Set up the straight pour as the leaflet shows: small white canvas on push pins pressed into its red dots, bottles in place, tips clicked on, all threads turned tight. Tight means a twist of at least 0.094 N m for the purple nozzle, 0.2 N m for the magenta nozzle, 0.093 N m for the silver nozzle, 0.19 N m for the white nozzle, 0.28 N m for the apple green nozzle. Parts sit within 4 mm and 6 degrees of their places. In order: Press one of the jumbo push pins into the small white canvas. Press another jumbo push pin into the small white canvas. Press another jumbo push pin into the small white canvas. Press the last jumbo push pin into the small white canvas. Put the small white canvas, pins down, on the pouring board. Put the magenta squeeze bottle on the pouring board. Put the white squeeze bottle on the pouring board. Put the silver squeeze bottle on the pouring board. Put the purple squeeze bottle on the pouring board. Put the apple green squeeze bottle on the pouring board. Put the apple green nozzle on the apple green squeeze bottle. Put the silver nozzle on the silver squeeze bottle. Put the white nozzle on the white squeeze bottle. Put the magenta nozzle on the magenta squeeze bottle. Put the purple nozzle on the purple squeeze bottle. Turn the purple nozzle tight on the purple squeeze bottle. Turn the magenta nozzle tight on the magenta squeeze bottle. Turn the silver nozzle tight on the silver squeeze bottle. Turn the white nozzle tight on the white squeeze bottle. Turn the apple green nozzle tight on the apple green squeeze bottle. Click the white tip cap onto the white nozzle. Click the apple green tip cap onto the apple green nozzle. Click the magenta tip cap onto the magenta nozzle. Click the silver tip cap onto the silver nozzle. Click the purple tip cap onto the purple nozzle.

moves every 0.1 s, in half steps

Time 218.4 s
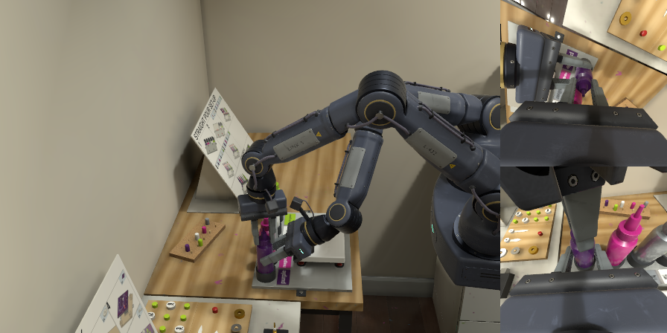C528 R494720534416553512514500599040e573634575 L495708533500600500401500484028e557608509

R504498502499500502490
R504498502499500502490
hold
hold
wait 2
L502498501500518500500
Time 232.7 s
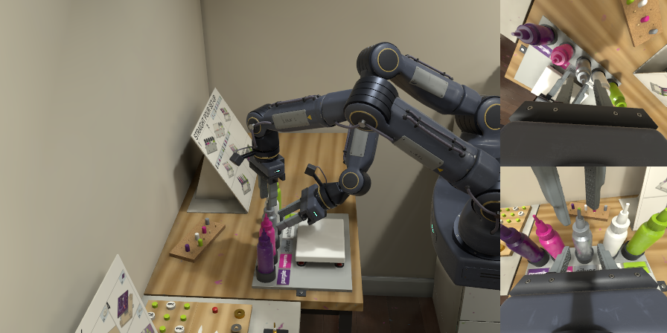C528 R505716566416553512514500599052e576619597 L499700566500600500447500585039e554613517

R478514504e486524506 L504528500500392500500
R480514503 L503528499499394502500
R480512503 L502526501499398502500
R483512502 L503522499500412500500e501508516
R487506502 L503514499500438500500
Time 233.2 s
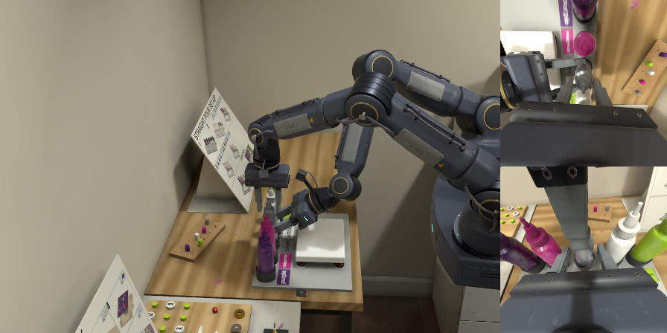C528 R499719566416553512514500599052e573623597 L499707566500600500401500516039e556614523

R493502501499500502460 L503508499500464500461
R497500501499500502460
R502500501500500500460
hold
R503498499500500500460
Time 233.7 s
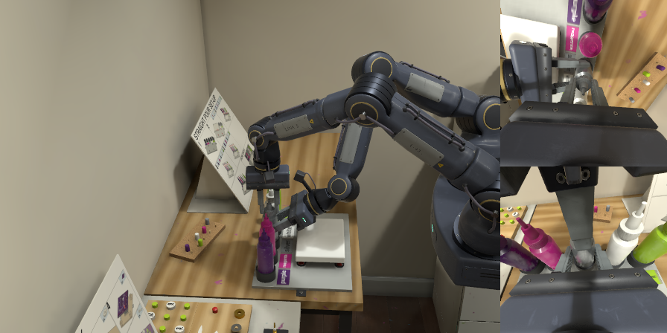C528 R498720566416553512514500599040e572624597 L500708566500600500400500505028e556614524

R502498501500500500490
R502498501500500500490
R502498501500500500490
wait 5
L503500499499516502500
L503500499499538502500
L503500499500566500500
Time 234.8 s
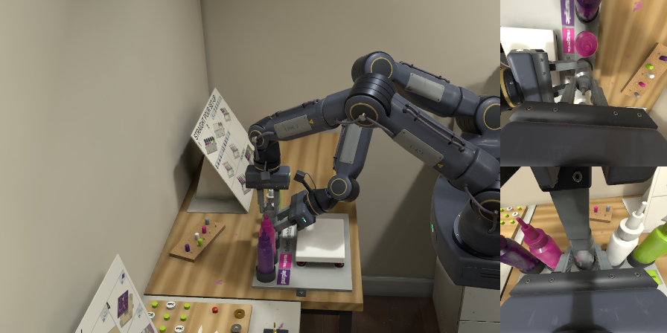C528 R498720566416553512513500599040e572624597 L500708566500600500403500523028e555614523

L503500499500590500500
L503500499500604500500
L503500499500606500500
L502500501500610500500
L502500501500608500500e482520475
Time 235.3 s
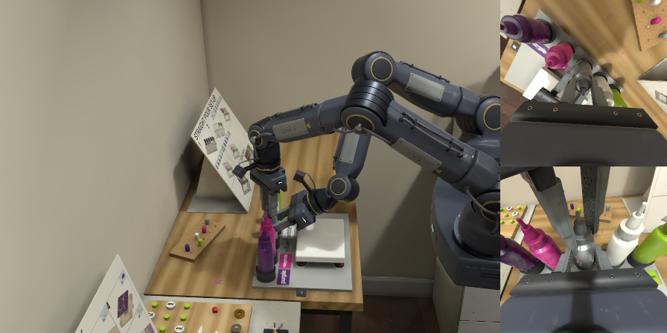C528 R498720566416553512514500599040e572624597 L500708566500600500459500591028e553616519

L502500501501608498500
L503500499501608498500
L503500499501606498500
L503500499500610500500
L502500501500610500500
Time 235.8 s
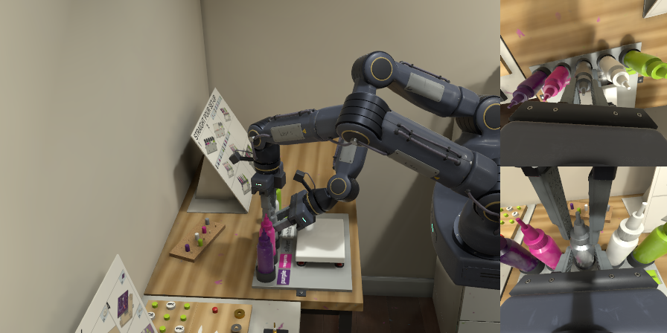C528 R498720566416553512514500599040e572624597 L500708566500600500551500586028e549620513

L502500501500610500500
L502500501501608498500
L502500501501608498500e486524484
L503500499501610498500
L504500500501610498500
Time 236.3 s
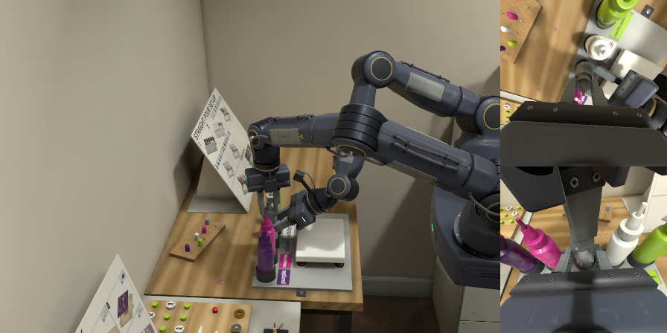C528 R498720566416554512514500599040e572624597 L499708566500600500600500506028e547624509

L504500500500608500500
L504500502498606499500
L504498502498608499500e490526490
L503498499499610497500
L503498499501610498500
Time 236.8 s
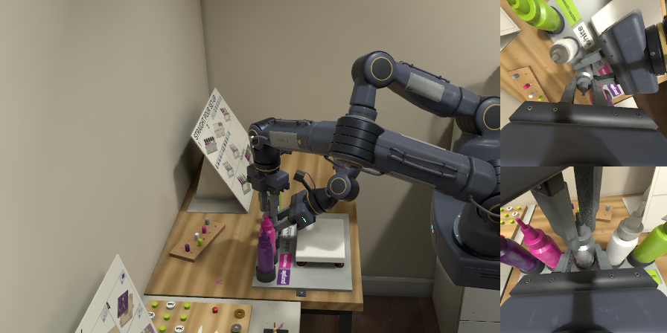C528 R498720566416554511514500599040e573624598 L499708566500600500563500422028e545628506

L503498499498606499500
R502498501 L504500502498608499500
L504500500498602499500
R503498499500498500500 L504500500500584500500
L503498499500558500500
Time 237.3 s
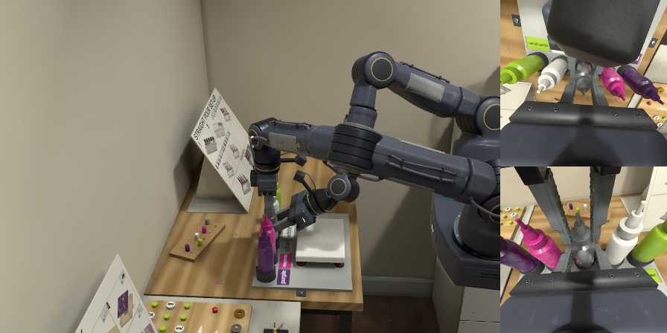C528 R498720566416553513516500599040e572624597 L499709566500600500487500401028e544631504

L502498501500534500500
L502498501
hold
hold
R502498501500498500512 L503498499500502500511
hold
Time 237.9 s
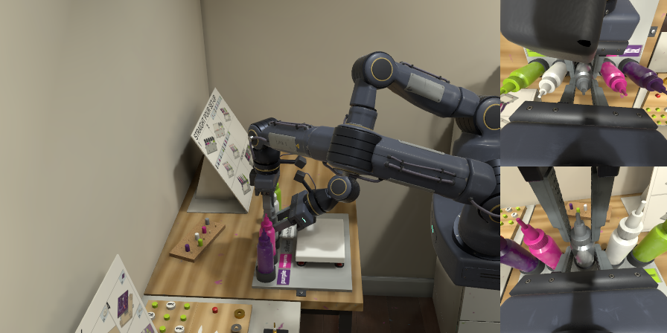C528 R499720566416553513515500599040e572624597 L499709566500600500478500403028e543632504

hold
hold
hold
hold
R504496500 L502496501500490500500
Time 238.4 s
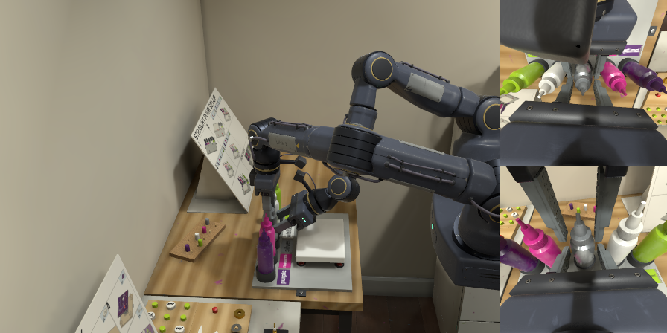C528 R498720567416553512514500599052e573624597 L499708566500600500477500403039e543632504

R507494499 L502492501500472500500e499502502
R513490498 L504484502499446502500e503494504
R520488497 L504476500499416502500
R524486497 L504470502500398500500
R526482498 L502468501500390500500
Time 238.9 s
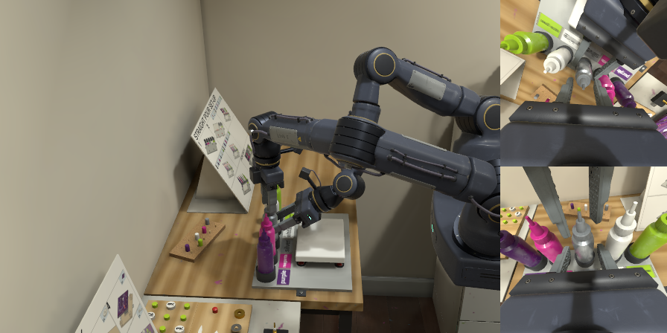C528 R502717566416553512514500599052e574622597 L500704566500600500541500409039e545628504

R526482498 L501468498500386500500
R526484498 L503468499500388500500e510478512
R525484500 L503470504500388500500e509482514
R523486503 L502472508498388499500e510482519
R519488510 L504478514498386499500e509486525
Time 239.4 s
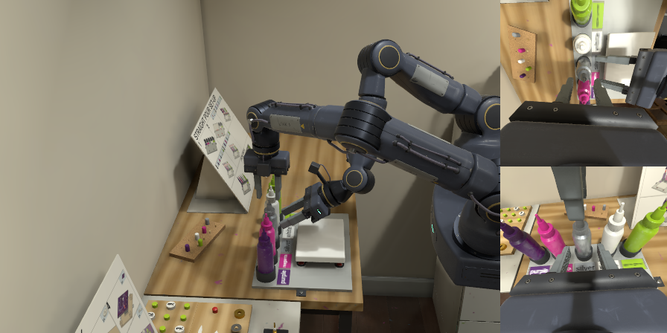C528 R508714566416553512514500599052e576617598 L500697567500600500597500475039e548621508

R514492521 L507486524500386500500
R510496532 L507492533500386500500
R509498539 L509494539500386500500
R508498540 L509496539500388500500
R508498536 L509498539499390502500
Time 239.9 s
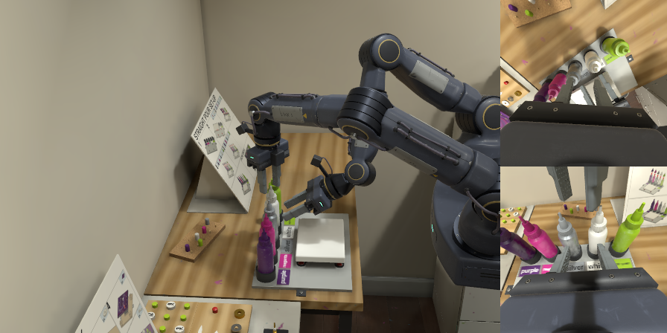C528 R510713574416553512514500599052e578615603 L501695576501600500567499575039e551619517

R507500538 L507498538499386502500
R505500534 L508498536500386500500e508506540
R500502530 L506504528500386500500e506506531
R491506520 L505514516500386500500e505504525
R484510512 L505522507500388500500e505502521
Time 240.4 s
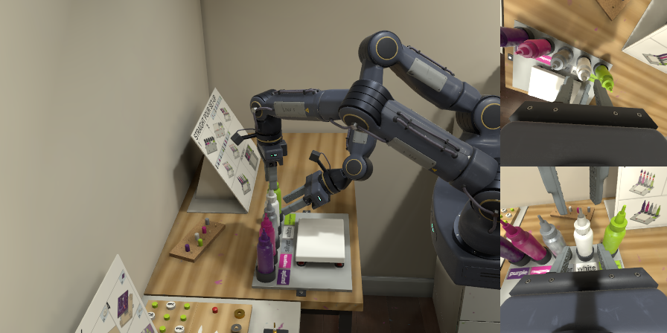C528 R510714581416553512514500599052e578614608 L502696582500600500482500598039e553618526

R481514506 L504526502500388500500
R480514503 L503528499500388500500
R478512504 L503528499499386502500
R478512504 L503528499499388502500
R478514502 L502526501500392500500
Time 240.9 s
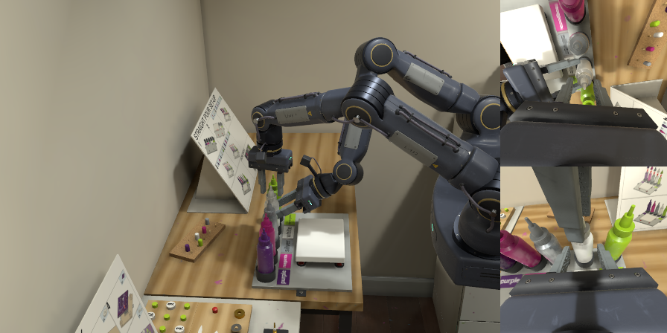C528 R503718583416553512514500599052e576619608 L502704583500600500404500529039e555618531

R483510502 L501522498502408501500
R487506502 L501514498502432501500
R495502502500500500460 L503506499499460502461
R500502500500500500460 L503502499
R500500500500500500460 L502500501500496500500
